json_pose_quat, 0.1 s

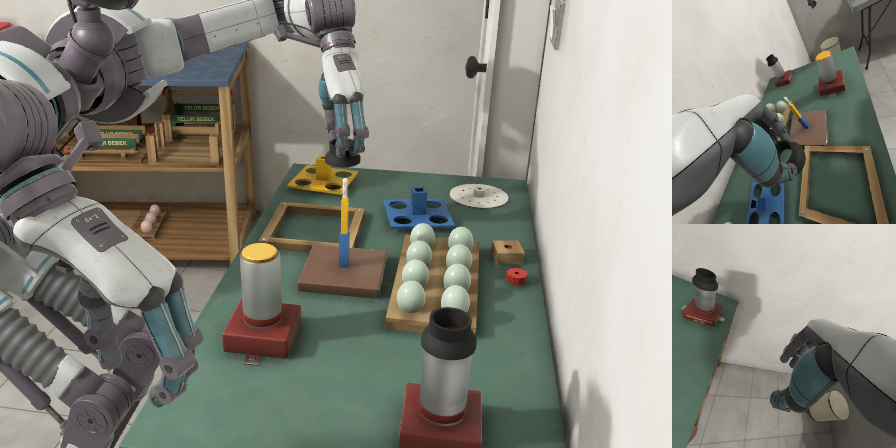R 534 -660 234, 0 0 -100, 94 -35 0, 56, tips 21 20 153, 30 96 155, 6 96 155. L 600 79 196, 1 -1 -100, -50 86 -1, 41, tips 22 -25 153, 31 -86 155, 5 -87 154. Camera 812 -1173 660, -15 88 -45, 98 18 1
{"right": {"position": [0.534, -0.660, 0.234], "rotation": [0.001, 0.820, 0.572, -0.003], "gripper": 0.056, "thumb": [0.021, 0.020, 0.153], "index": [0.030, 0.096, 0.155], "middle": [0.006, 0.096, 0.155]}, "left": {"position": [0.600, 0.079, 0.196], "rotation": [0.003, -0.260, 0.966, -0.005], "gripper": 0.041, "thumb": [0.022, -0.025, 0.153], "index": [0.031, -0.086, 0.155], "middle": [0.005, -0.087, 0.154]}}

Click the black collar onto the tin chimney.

{"right": {"position": [0.535, -0.660, 0.234], "rotation": [0.000, 0.820, 0.572, -0.002], "middle": [0.006, 0.097, 0.155]}, "left": {"position": [0.577, 0.025, 0.203], "rotation": [0.001, -0.259, 0.966, -0.007], "gripper": 0.026, "thumb": [0.024, -0.050, 0.147], "index": [0.030, -0.070, 0.150], "middle": [0.006, -0.078, 0.151]}}
